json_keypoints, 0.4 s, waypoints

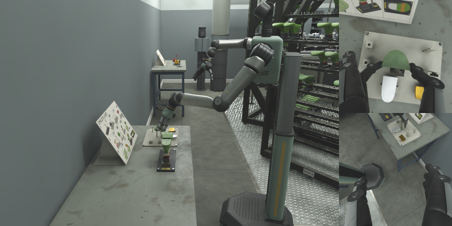R 498 -285 331, 13 61 -78, 98 -20 1, 126, tips 0 -75 145, 23 74 147, 0 74 147, -23 74 147. L 697 215 82, 46 17 -87, 32 -95 -2, 55, tips 0 38 145, 23 -91 139, 0 -35 146, -23 -93 137. Base. Camera 98 1875 773, 29 -90 -32, -95 -30 -1
{"right": {"points": [481.7, -358.1, 425.5, 426.0, -270.4, 330.9, 569.1, -300.1, 332.0], "thumb": [0.0, -75.3, 145.1], "index": [23.0, 73.6, 146.7], "middle": [0.0, 73.6, 146.7], "ring": [-23.0, 73.6, 146.7]}, "left": {"points": [642.1, 194.9, 186.6, 708.8, 180.0, 81.1, 684.6, 251.0, 82.4], "thumb": [0.0, 38.0, 144.5], "index": [23.0, -90.7, 138.9], "middle": [0.0, -34.7, 146.1], "ring": [-23.0, -93.3, 137.0]}, "base": [0.0, 0.0, 0.000]}

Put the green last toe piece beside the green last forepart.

{"right": {"points": [481.6, -358.0, 425.6, 425.9, -270.3, 331.0, 569.0, -300.1, 332.1]}, "left": {"points": [631.9, 205.9, 225.9, 699.1, 192.5, 122.9, 685.2, 251.2, 123.9], "thumb": [0.0, 15.5, 139.7], "index": [23.0, -87.2, 141.1], "middle": [0.0, -0.8, 135.1], "ring": [-23.0, -86.0, 141.6]}, "base": [0.1, -0.1, 0.000]}
